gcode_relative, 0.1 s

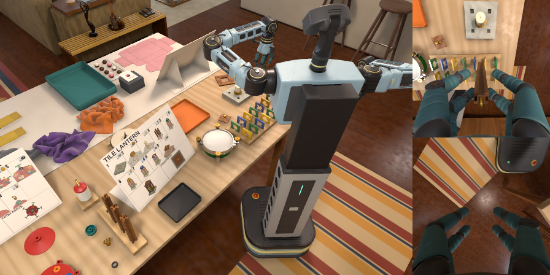R 358 -372 109, 1 0 -100, -2 100 0, 40, tips 19 -28 131, 19 28 131, -19 28 131, -19 -28 131. L 416 142 294, -1 0 -100, 69 -73 0, 36, tips 19 26 131, 19 -26 131, -19 -16 130, -19 15 130. Base. Camera -935 456 1157, 69 0 -72, -1 -100 -1

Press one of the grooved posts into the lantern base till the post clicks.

T1 G91 G1 X0.0 Y0.0 Z0.0 A0.0 B0.0 C0.0 S40.2
T2 G91 G1 X23.8 Y14.8 Z-1.4
